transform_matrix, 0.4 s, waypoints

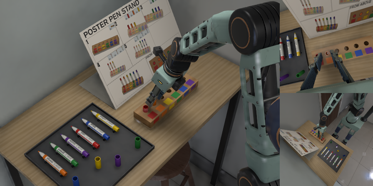R 507 -177 84, 35 1 -94, 0 -100 -1, 35. Camera -75 555 1067, 46 -52 -72, -75 -67 0
matrix: 0.936 0.002 0.352 0.507 0.000 -1.000 0.005 -0.177 0.352 -0.005 -0.936 0.084; gripper: 0.035

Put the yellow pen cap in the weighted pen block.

matrix: 0.937 0.002 0.351 0.494 0.000 -1.000 0.005 -0.022 0.351 -0.004 -0.937 0.103; gripper: 0.038
